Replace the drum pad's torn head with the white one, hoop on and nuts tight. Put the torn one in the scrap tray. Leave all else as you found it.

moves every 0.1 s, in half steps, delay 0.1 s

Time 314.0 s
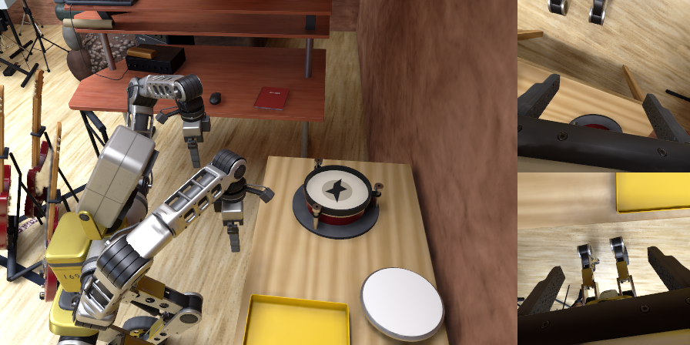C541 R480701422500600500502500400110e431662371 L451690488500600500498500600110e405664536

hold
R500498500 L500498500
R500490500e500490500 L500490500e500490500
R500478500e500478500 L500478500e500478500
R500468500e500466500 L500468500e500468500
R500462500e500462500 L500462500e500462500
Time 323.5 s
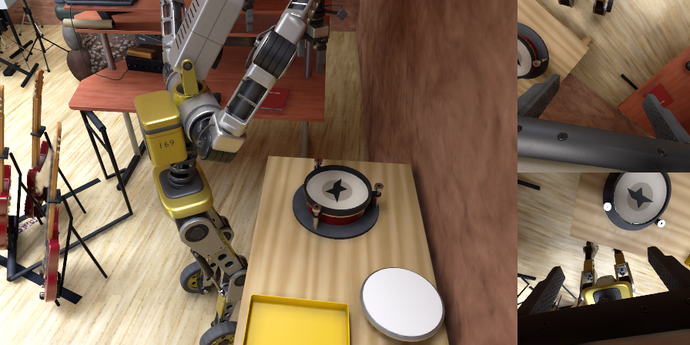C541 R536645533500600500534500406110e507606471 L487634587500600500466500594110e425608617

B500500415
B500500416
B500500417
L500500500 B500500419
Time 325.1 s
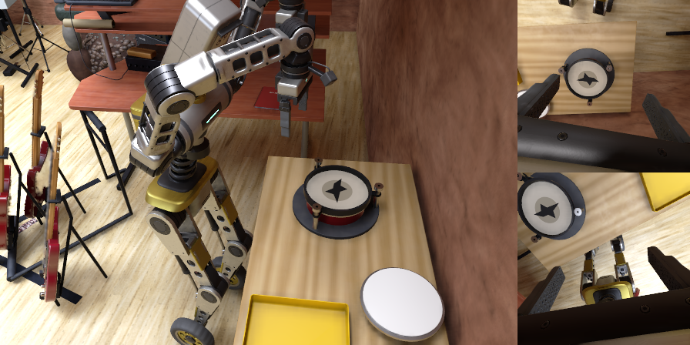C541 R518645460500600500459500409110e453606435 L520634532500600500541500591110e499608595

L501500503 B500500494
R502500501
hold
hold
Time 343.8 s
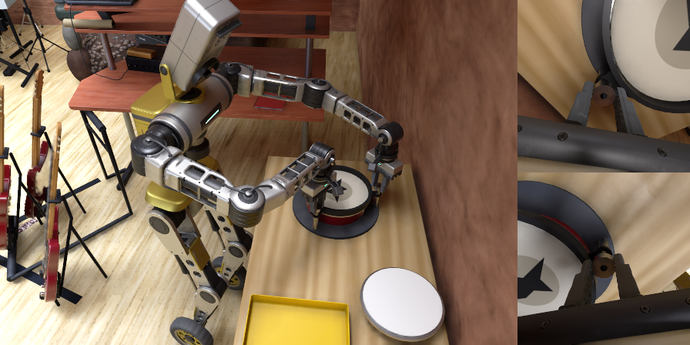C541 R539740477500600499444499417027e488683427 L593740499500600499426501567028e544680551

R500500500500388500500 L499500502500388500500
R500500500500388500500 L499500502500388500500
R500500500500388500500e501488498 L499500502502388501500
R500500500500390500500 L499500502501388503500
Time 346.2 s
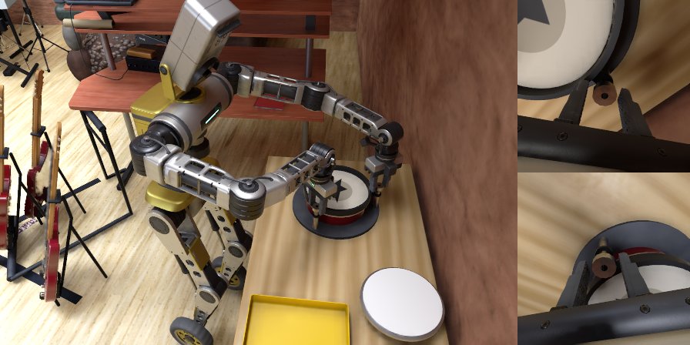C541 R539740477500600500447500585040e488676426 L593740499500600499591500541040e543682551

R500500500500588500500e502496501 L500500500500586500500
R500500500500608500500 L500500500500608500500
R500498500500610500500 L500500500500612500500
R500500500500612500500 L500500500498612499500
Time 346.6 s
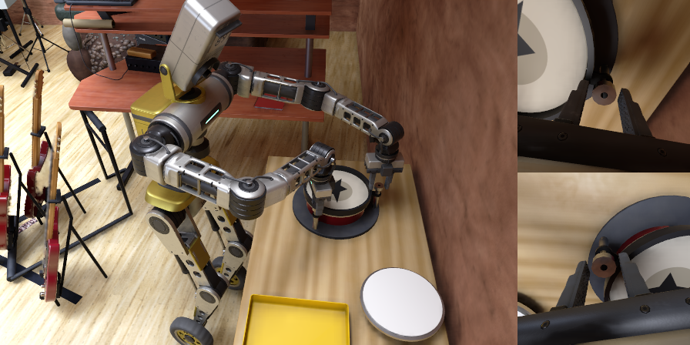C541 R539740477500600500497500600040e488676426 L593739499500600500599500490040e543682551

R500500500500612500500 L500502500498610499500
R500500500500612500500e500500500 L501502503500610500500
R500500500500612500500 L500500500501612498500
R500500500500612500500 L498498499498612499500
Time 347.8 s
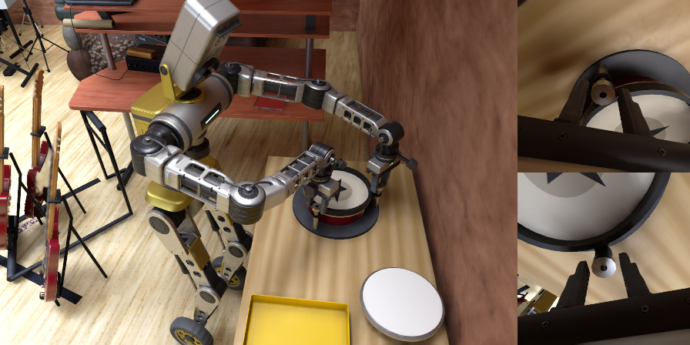C541 R539740477500600500565500424040e488680427 L593739499499600500416499445040e543680551

R500500500500612500500 L500500500500612500500
R501500498500612500500e498504499 L498500499501610498500
R500500500500612500500 L500500500498610499500
R500500500500612500500 L502500501500612500500
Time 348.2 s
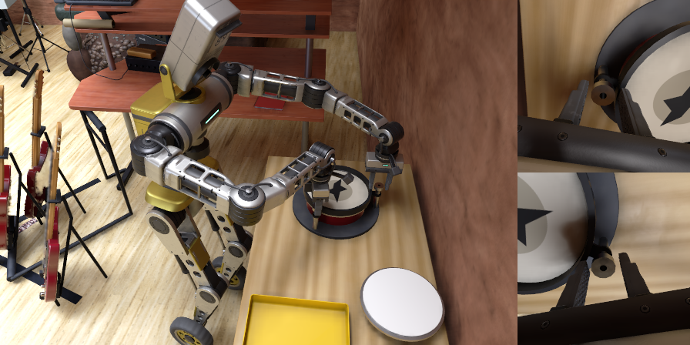C541 R539740477500600500489500401040e488681427 L593739499500600500403500524040e544679551

R499500502500610500500 L500500500500612500500
R500500500500610500500e497504498 L498500499500612500500
R500500500501612498500 L500500500498612499500
R500500500500612500500 L500500500498610499500
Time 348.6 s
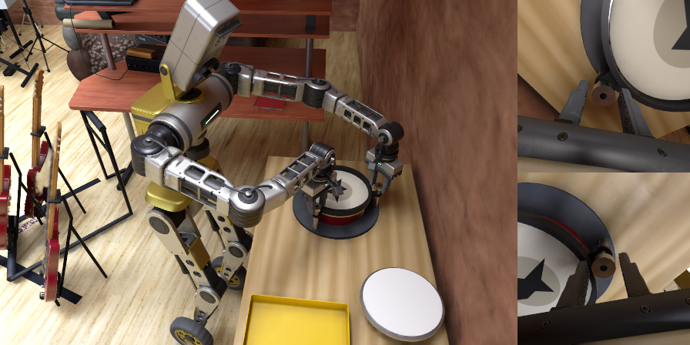C541 R539739477500600500420500440040e487683427 L593740499500600500451500587040e544679551

R500500500500612500500 L500500500500610500500
R502500501500612500500e499508502 L500500500501612498500
R500500500500604500478 L500500500500606500478
R500500500500568500500 L502500501500568500500
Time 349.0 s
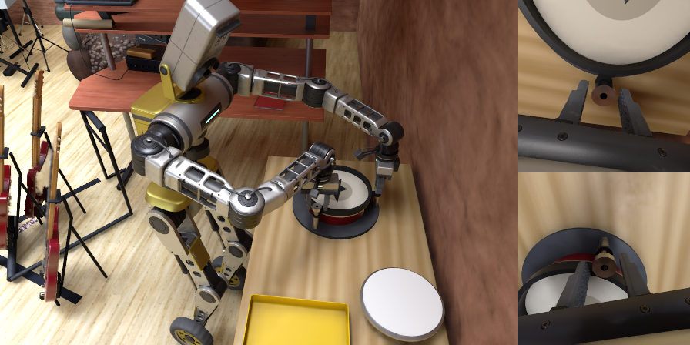C541 R539739477500600500402500518040e487685427 L593740499500600499530501595040e544679552

R500500500500528500500 L500500500500528500500
hold
hold
hold
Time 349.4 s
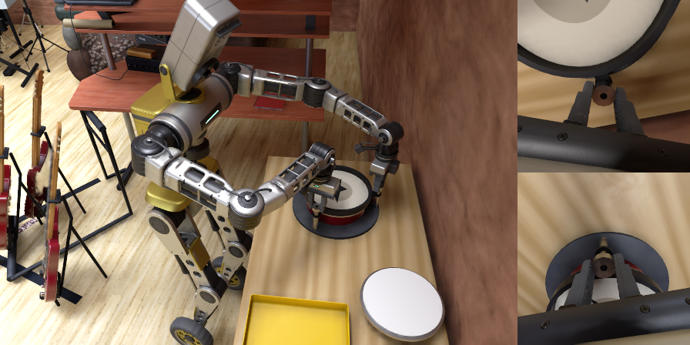C541 R539739477500600500412500547027e487686427 L593740499500600500558501581028e544679551

L500500500500500500500
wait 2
R500500500500454500500 L500500500500454500500
R500500500500408500500 L500500500500408500500
R500500500500390500500e500484496 L500500500500390500500
R500500500500390500500 L500498500500390500500
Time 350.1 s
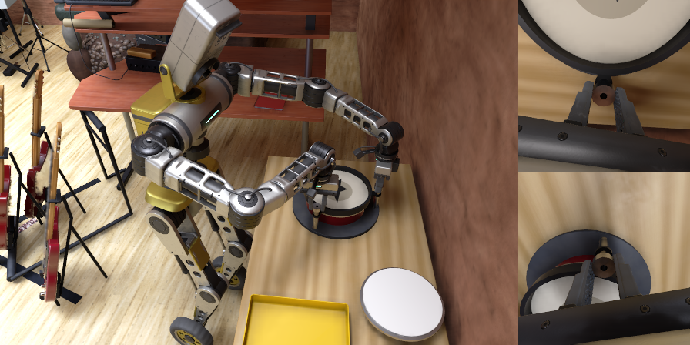C541 R539739477500600500400500506027e487686427 L593740499500600499520501598028e544679552

R500500500500388500500 L500498500500388500500
R500500500500388500500 L500498500500388500500
R500500500500388500500 L500498500501388503500
R500500500500388500500e503486499 L500498500501388503500
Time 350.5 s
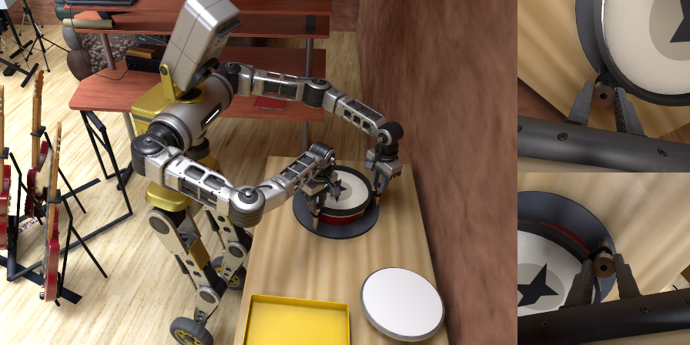C541 R539739477500600500435500424027e487683427 L593739499500600499434500575028e544679551

R500500500500388500500 L500498500500388500500
R500500500500388500500 L499500502500388500500
R500500500500388500500 L499500502500388500500
R500500500500388500500e501490498 L499500502502388501500
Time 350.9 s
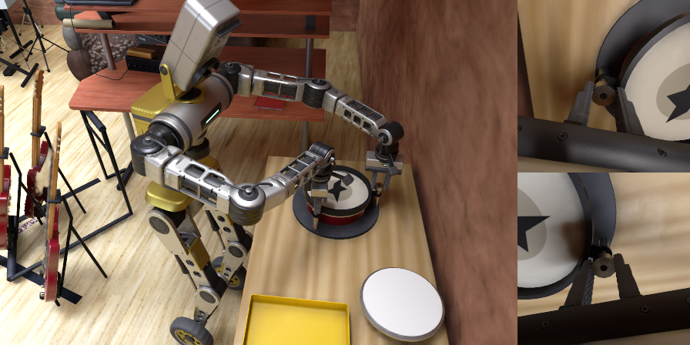C541 R539739477500600500501500400027e488681427 L593739499500600499401500513028e544679552

R500500500500388500500 L499500502501388503500
R500500500500388500500 L499498502502388501500
R500500500500388500500 L499500502502388501500
R500500500500388500500e503490502 L497500501500388500500
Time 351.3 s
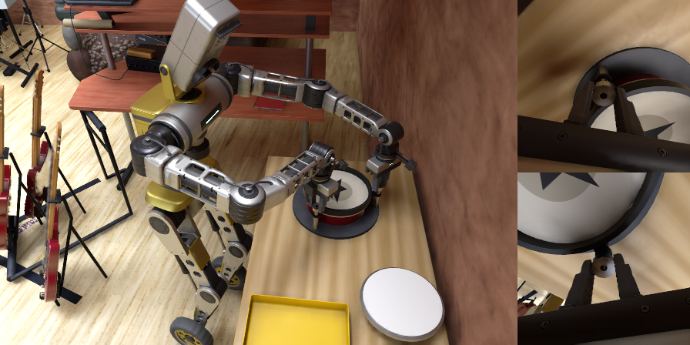C541 R539739477500600500574500433027e488680426 L593739499500600500423500436028e544680551

R500500500500388500500 L497500501500388500500e500512500
R500500500500388500500 L497498501499388502500
R501500498500388500500 L500500500499388502500
R501500498500388500500 L500500500501388503500
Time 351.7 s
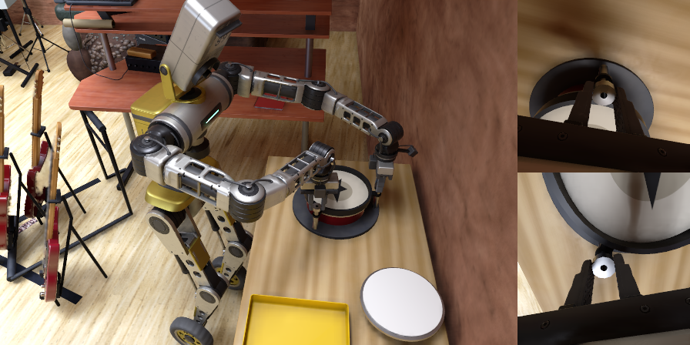C541 R539739477500600500600500508027e488678426 L593739499501600500495500400027e543681552

R501500498500388500500e503490502 L500500500499388502500
R501500498500388500500 L500498500499388502500
R501500498500388500500 L500498500499388502500
R501500498500388500500 L500498500499388502500
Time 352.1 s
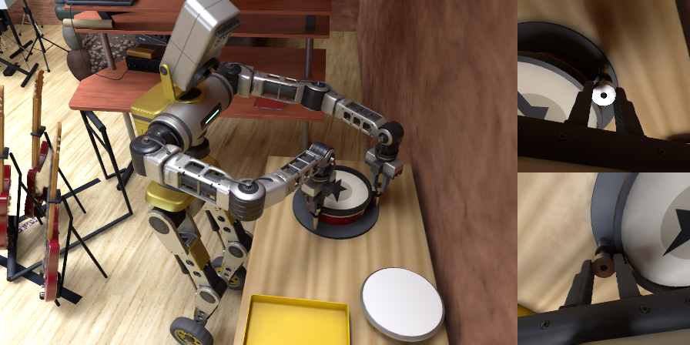C541 R539739477500600500562500579027e488677426 L593739499500600500570499428027e543682551

R501500498498388499500 L500498500499388502500
R501500498498388499500e502492501 L500498500499388502500
R503500499500388500500 L498498499499388502500
R503500499498396499513 L498498499499394502513
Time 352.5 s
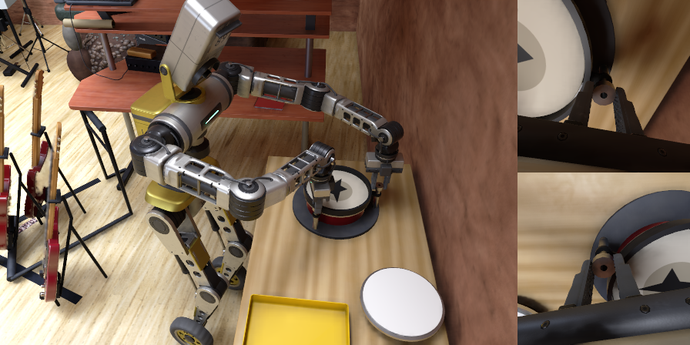C541 R539739477500600500484500599027e488677426 L593739499501600500600499502027e543683551

R502500501498434499500 L498498499499434502500
R500500500500474500500 L500500500499476502500
L499502502
R500500500500508500500 L499502502500508500500
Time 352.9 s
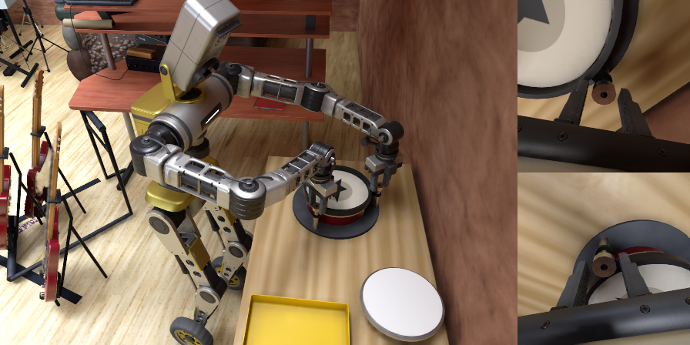C541 R539739477500600500447500585040e488676427 L593739499500600499591500541040e543683551

R499500502500546500500 L500500500500546500500
R499500502500588500500e500498500 L500500500500586500500
R500500500500608500500 L500500500500606500500
R500500500500610500500 L500500500500610500500
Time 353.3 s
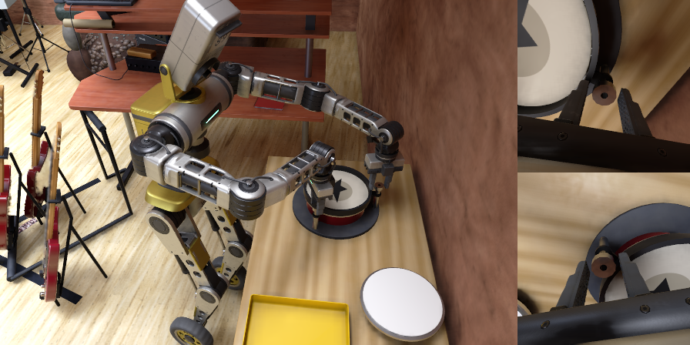C541 R539739477500600500487500599040e488676426 L593739499500600499600500500040e543683551

R500500500500610500500 L500500500500612500500
R500500500500612500500e500500500 L501498498498612499500
R500500500500612500500 L500498500498612499500
R500500500500612500500 L500500500499612497500
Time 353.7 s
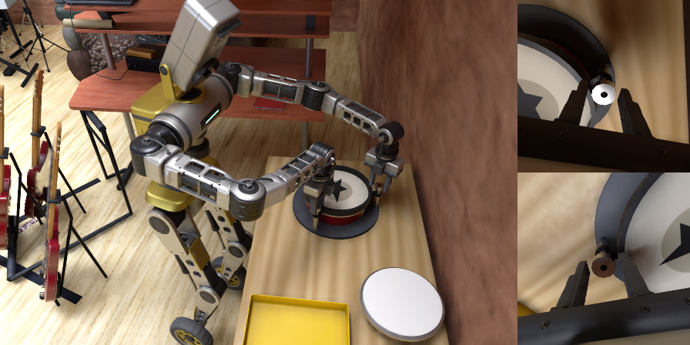C541 R539739477500600500563500577040e488677426 L593739499500600499569500427040e543682551

R500500500500612500500 L500502500501612498500
R500500500500612500500e500500500 L500500500500612500500
R500500500500610500500 L500500500500610500500
R500500500500610500500 L500500500500610500500
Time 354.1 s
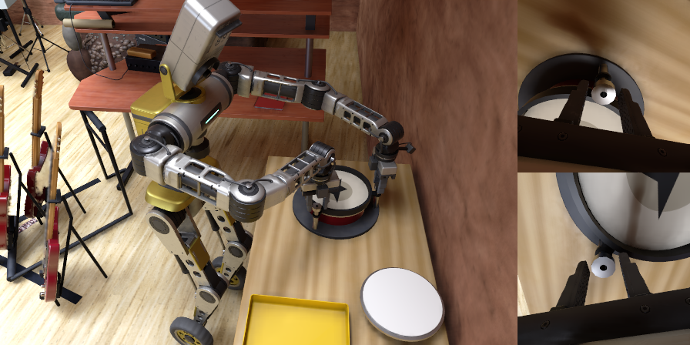C541 R539739477500600500600500507040e488678426 L593739499500600499493499400040e543681551

R500500500500612500500 L500500500500612500500
R500500500500612500500e500502500 L500500500498612499500
R500500500500612500500 L500500500498612499500
R500500500500612500500 L500500500500612500500
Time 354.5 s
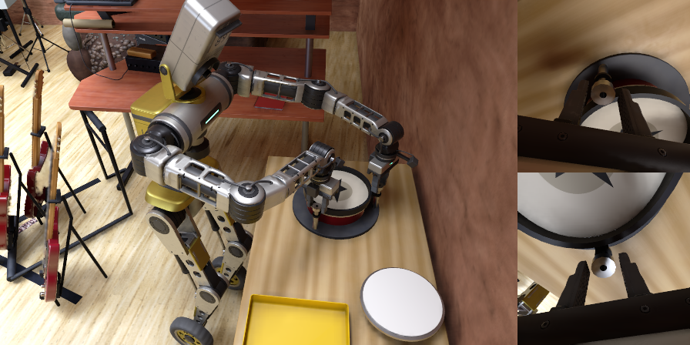C541 R539739477500600500573500432040e488679426 L593739499500600499423499437040e543680551

R500500500500612500500 L501498498500612500500
R500500500500610500500e498502499 L500500500500610500500
R500500500500610500500 L500500500498610499500
R500500500500612500500 L500500500498612499500
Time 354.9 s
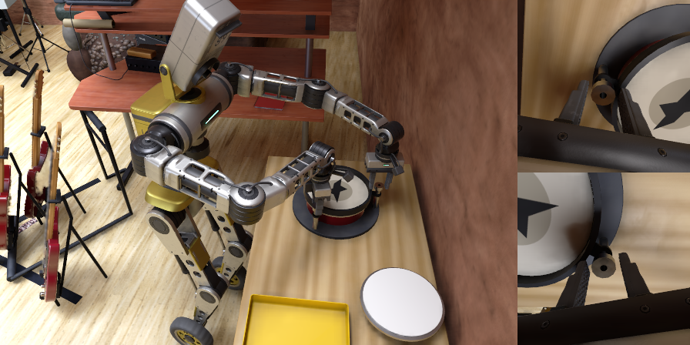C541 R539739477500600500500500400040e488680427 L593739499500600500401500513040e543680551

R500500500500612500500 L500500500500612500500
R500500500500612500500e497506498 L500500500500612500500
R500500500500612500500 L500500500500612500500
R500500500500610500500 L500500500500610500500
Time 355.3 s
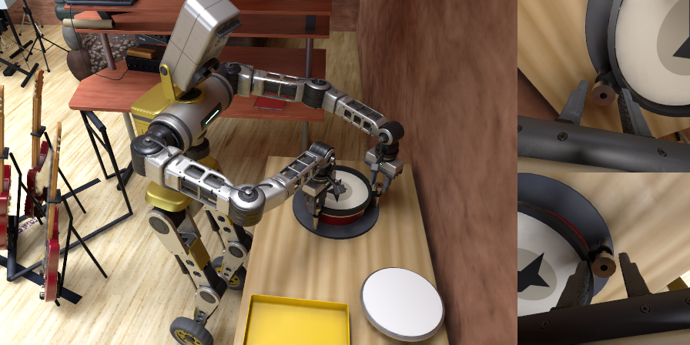C541 R539739477500600500427500432040e488682427 L593739499500600499443500582040e544679551

R500500500500610500500 L500500500500610500500
R500500500500612500500e497504498 L500500500498612499500
R500500500500612500500 L500500500498612499500
R500500500500604500478 L499500502500604500478
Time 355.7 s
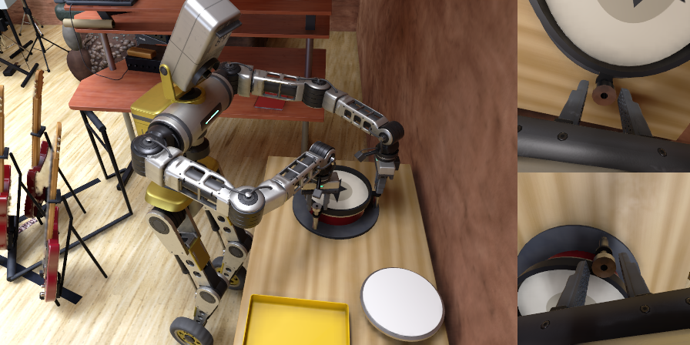C541 R539739477500600500400500507040e487684427 L593739499500600499520501598040e544679551

R500500500500568500500 L500500500500568500500
R500500500500528500500 L500500500500528500500
hold
L501500498500502500500
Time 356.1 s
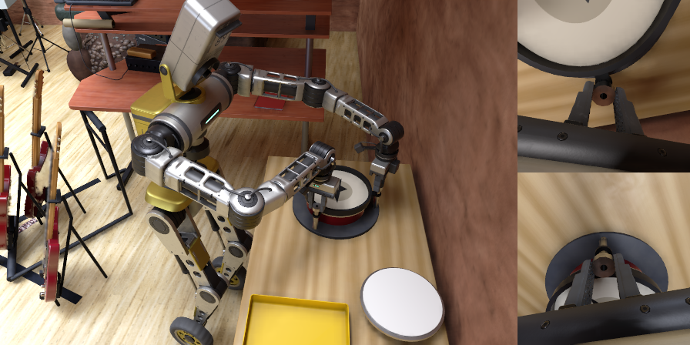C541 R539739477499600500412500547027e487686427 L593739499499600499558501582027e544679552

hold
hold
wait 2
R500500500500456500500 L501500498500454500500
R500500500500410500500 L501500498500408500500
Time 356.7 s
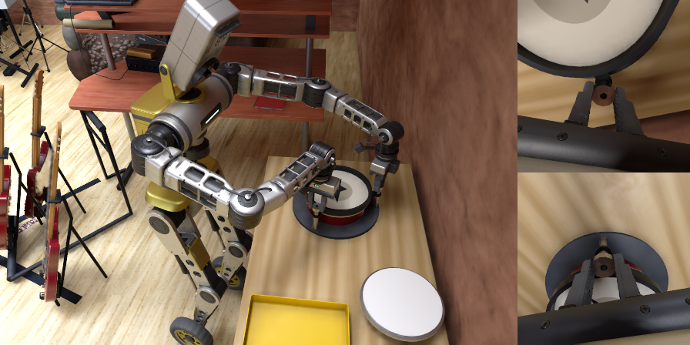C541 R539739477499600500411500547027e487686427 L593739499499600500558501581027e544679551

R500500500500390500500e500484496 L500500500500388500500
R500500500500388500500 L500500500500386500500
R500500500500388500500 L500500500502386501500
R500500500500388500500 L500500500502388501500
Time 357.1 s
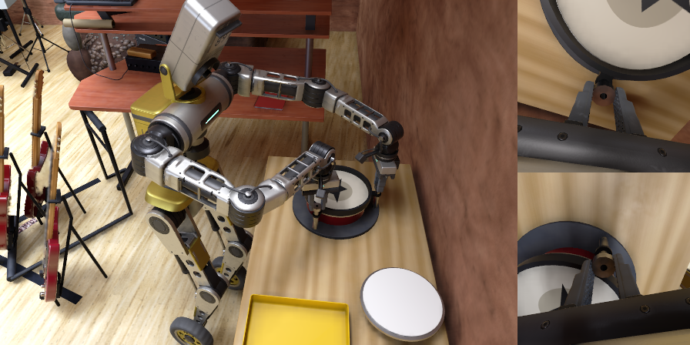C541 R539739477500600500403500476027e487683427 L593739499500600499489501599027e544679552

R500500500500388500500e501488498 L500500500502388501500
R500500500500388500500 L500500500502388501500
R500500500500388500500 L499500502501388503500
R500500500500388500500 L499500502501388503500
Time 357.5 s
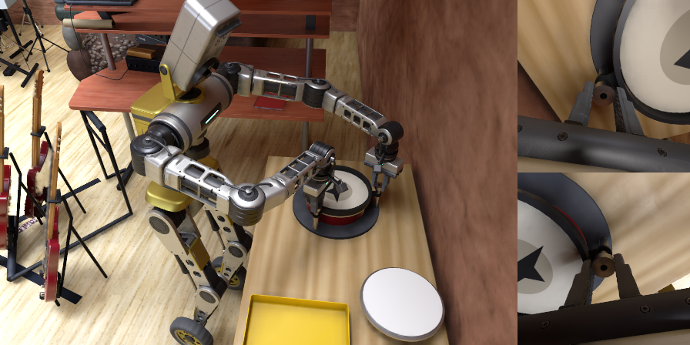C541 R539739477500600499452499413027e488681427 L593739499500600499420501559027e544679552

R500500500500388500500e501490498 L499500502501388503500
R500500500500388500500 L499500502501388503500
R500500500500388500500 L499500502501388503500
R500500500500388500500 L499500502501388503500
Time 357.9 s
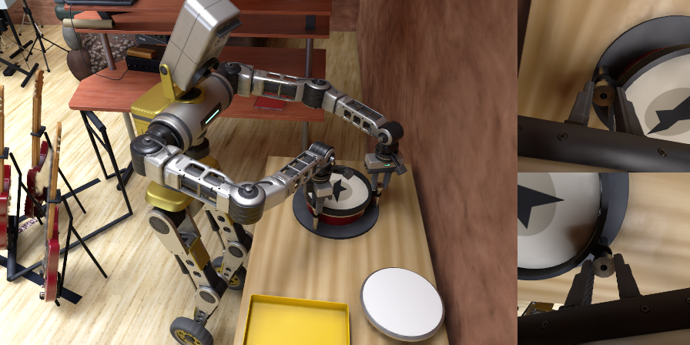C541 R539739477500600500531500405027e488680427 L593739499501600499402501481027e544680552

R500500500500388500500e501490498 L499500502501388503500
R500500500500388500500 L497500501499386502500
R500500500500388500500 L497500501499386502500
R500500500500388500500 L497500501498388503500
